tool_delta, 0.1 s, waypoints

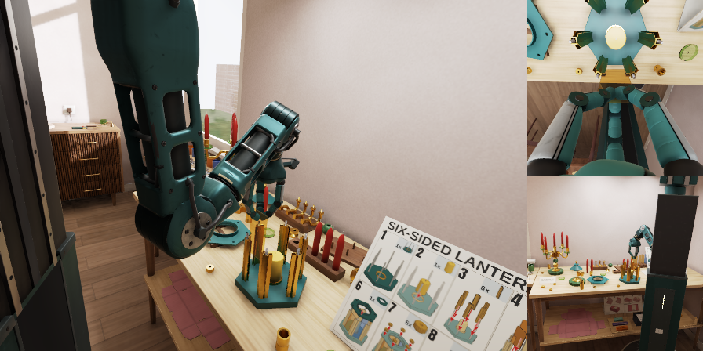R 20 306 600, -2 100 -3, 15 -2 -99, 0, tips 0 -6 151, 6 3 152, -9 5 152. Base. Camera 544, 3 33 95, 100 -9 0

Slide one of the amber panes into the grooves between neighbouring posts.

R501499518501500501519t500519487i476487480m526486480 B499500500
